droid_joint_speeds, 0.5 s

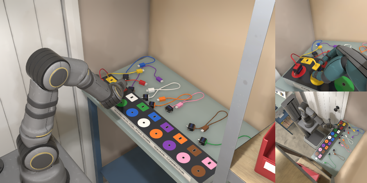R joints 13 9 21 136 117 34 -82, 448 187 940, 1 77 -64, 100 -1 1, 11, tips 12 23 104, 13 56 105, 6 37 53. Torso joints 506. Base. Camera -155 -722 1838, 48 59 -65, 78 -62 1

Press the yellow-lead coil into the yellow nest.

[-0.02, 0.10, -0.02, -0.01, 0.11, 0.02, -0.16, 1.00, 0.000, 0.000, 0.000, 0.000, 0.000, 0.000, 0.000, 0.000, 0.000, 0.000, 0.000, 0.000, 0.000]
